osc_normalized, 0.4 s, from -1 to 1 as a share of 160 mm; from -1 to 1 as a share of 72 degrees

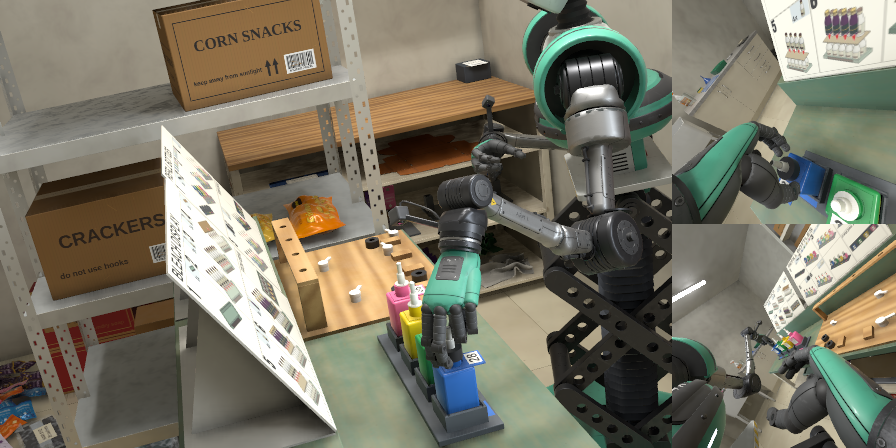R 197 -5 183, -59 80 -1, 80 59 -1, 51, tips 15 14 124, 24 80 126, 6 80 125, -10 40 66, -21 39 60. L 307 683 129, -1 0 -100, -30 -96 0, 46, tips 15 -16 124, 24 -77 126, 6 -77 126, -10 -41 65, -22 -40 59. Base. Camera 200 1676 707, 22 -91 -34, -97 -17 -17

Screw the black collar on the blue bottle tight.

[0.000, 0.000, 0.000, 0.000, 0.000, 0.000, -0.06, 0.000, 0.000, 0.000, 0.000, 0.000, 0.000, 0.000, 0.000, 0.000, 0.000, 0.000, 0.000, 0.000, 0.000, 0.000, -0.010, 0.031, 0.010, 0.014, -0.007, 0.595, 0.05, 0.000, 0.000, 0.000, 0.000, 0.000, 0.000, 0.000, 0.000, 0.000, 0.000, 0.006, 0.003, 0.005, 0.007, 0.005, 0.000, 0.000, 0.000]
